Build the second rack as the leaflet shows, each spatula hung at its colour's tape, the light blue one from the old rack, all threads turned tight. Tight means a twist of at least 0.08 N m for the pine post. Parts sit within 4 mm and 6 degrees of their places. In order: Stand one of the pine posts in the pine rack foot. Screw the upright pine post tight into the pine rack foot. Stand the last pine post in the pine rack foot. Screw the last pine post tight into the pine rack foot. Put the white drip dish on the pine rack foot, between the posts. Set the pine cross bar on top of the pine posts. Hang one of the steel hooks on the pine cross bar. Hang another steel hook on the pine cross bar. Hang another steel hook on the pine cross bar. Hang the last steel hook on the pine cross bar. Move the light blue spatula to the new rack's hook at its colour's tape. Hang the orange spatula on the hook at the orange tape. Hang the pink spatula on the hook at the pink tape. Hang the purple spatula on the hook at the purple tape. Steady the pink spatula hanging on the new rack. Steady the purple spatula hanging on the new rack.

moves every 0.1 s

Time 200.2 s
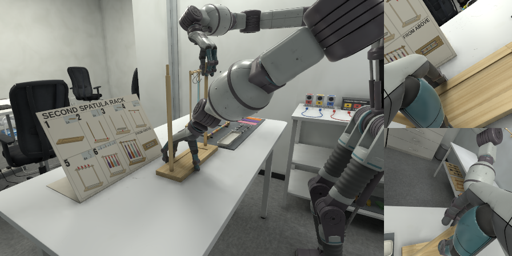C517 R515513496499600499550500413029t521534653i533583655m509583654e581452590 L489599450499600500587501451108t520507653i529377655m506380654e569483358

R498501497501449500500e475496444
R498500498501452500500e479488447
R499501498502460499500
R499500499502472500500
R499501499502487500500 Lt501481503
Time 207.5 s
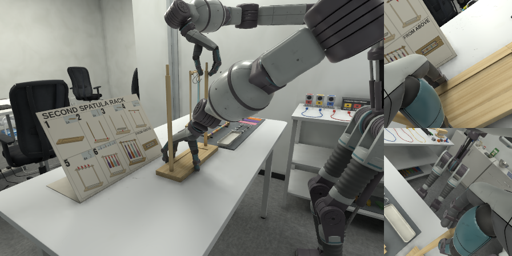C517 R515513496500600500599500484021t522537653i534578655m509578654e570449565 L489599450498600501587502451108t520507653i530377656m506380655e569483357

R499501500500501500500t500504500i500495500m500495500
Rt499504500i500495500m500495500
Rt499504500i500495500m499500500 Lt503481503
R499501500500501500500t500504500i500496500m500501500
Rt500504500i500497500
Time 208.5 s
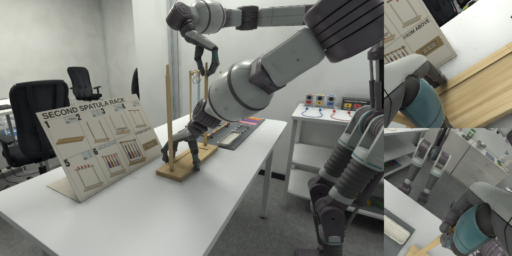C517 R515513496500600501587501451002t522547652i532565653m509574654e572450571 L489599450498600501587502450108t522507653i530377656m506381655e569483357

R500500502499550500500t502521492e521500552
R500500501499553500500m499488495
R500500501499553501500t501519493e528491555 Lt500481503
R500500500499551501500t501518493
R500500500498548500500t501517494m500489496e526477541
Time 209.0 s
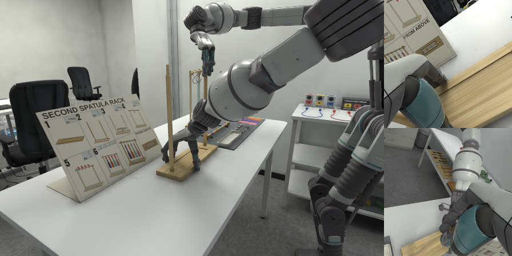C517 R515513496500600501511501401001t522548652i533564653m508574654e584447597 L489599450499600501587502451108t522507653i529377656m506381655e569483358

R500500500498542500500t500516494i499495498
R500500501499537501500i499496499
R500500500499534501500t500515495e514457509
R500500500499531501500t500514495m500489496
R500500501500528500500i499497499m500490496
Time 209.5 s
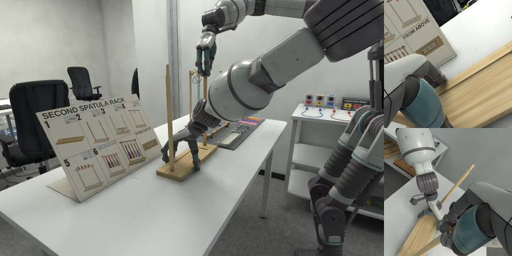C517 R515513496500600500448500415002t522548652i533565653m509575654e592426605 L489599450499600501587501451108t522507654i529377656m505381655e569483358

R500501501500520500500t500513496
R499500501500509501500t499511496i500497499m499491496
hold
R499501502t499510496i500498499 Lt498481502
hold
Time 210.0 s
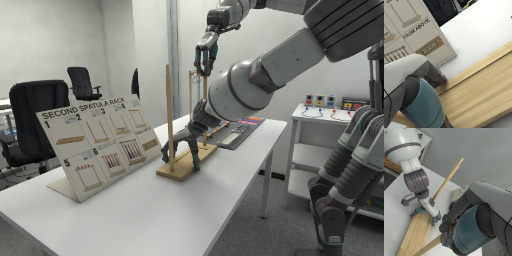C517 R515513496499600499438499422002t522548652i533565653m509575654e593417602 L489599450499600501587502451107t522507653i530377656m505381655e569483358

Rt499505498i500499499m500495498
Rt500500501i500500501m500499500
Rt500499500i500501500m500501500
hold
R499501500501493499500t500499500i500501500m500500499e499517506
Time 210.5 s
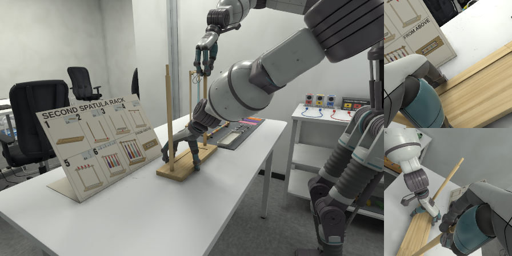C517 R515513496499600500439499421005t522547652i534567653m509577655e594417602 L489599450498600501587502451107t522506653i530377656m505381655e569483358

R499501500501483500500t500498500i500501500m500501500e497543513
R498501501500475500500t500495500i500505500m500504500 L500506499
R498501502499470499500t500491501i501513501m500509500
R498500500499468500500t499490501i500515500m500510500e490540495
R498501498500466500500t499492501i500516500m500505500
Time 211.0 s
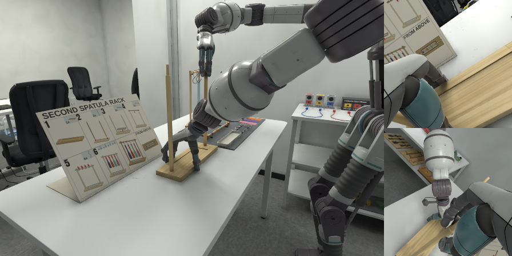C517 R515513496499600500485499401027t522537653i534581654m509587655e591440606 L489599450498600501587502451107t521507653i529377656m506381655e570484358

R498500498501461500500i499506500m500499500e481528475
R498501498500456499500i500500501m500497500 L501505499
R497501498500452499500m500497500e473516456
R498502498501449499500i500498500m501498500 L501506499
R498500497502449500500e473501445
